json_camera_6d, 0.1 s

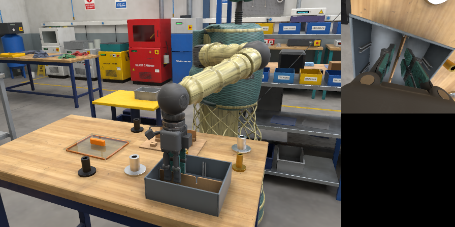R 13 178 803, 3 94 33, 39 -31 87, 26. Base. Camera 1362, -2 -94 -33
{"arm": {"position": [0.013, 0.178, 0.803], "rotation": [-0.921, -0.106, 0.375, 0.389, -0.313, 0.866], "gripper": 0.026}, "base": [0.000, 0.000, 0.000]}

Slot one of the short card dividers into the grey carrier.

{"arm": {"position": [0.013, 0.178, 0.803], "rotation": [-0.921, -0.106, 0.375, 0.389, -0.312, 0.867], "gripper": 0.026}, "base": [0.000, 0.000, 0.000]}
